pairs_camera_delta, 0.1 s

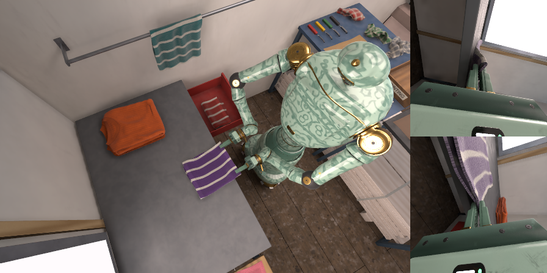R 102 60 1255, -83 54 13, -28 -21 -94, 6. L 188 204 1202, -88 47 -13, -5 -34 -94, 5. Base. Camera 1996, 1 -37 -93

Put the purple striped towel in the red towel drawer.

R: position x=-4 y=-8 z=-27 rotation rx=+0.5 ry=+0.8 rz=-0.3 grip=-2 | L: position x=-5 y=-8 z=-28 rotation rx=+2.4 ry=+4.1 rz=-1.6 grip=-3 | base forward=+0 left=+0 turn_left=+0.0
